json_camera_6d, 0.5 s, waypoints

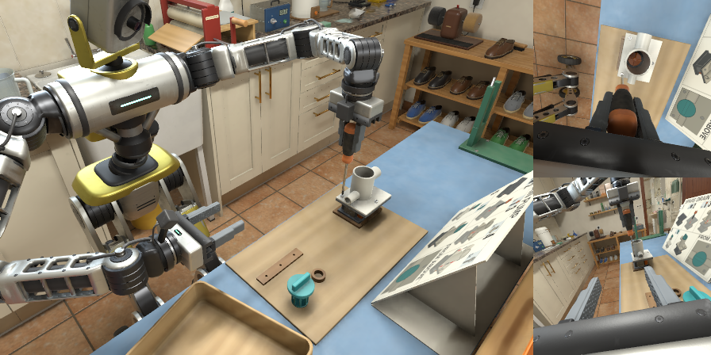R -80 79 742, 73 -36 58, 69 42 -59, 65. L 193 -80 876, 1 80 60, 66 44 -61, 29. Base. Camera 1494, -1 -80 -60
{"right": {"position": [-0.080, 0.079, 0.742], "rotation": [0.031, -0.829, -0.558, 0.685, 0.424, -0.592], "gripper": 0.065}, "left": {"position": [0.193, -0.080, 0.876], "rotation": [0.752, -0.400, 0.524, 0.660, 0.445, -0.606], "gripper": 0.029}, "base": [0.000, 0.000, 0.000]}

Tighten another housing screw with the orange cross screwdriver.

{"right": {"position": [-0.081, 0.079, 0.743], "rotation": [0.031, -0.829, -0.558, 0.685, 0.424, -0.592], "gripper": 0.065}, "left": {"position": [0.193, -0.080, 0.876], "rotation": [-0.292, -0.569, 0.769, 0.956, -0.181, 0.229], "gripper": 0.019}, "base": [0.000, 0.000, 0.000]}
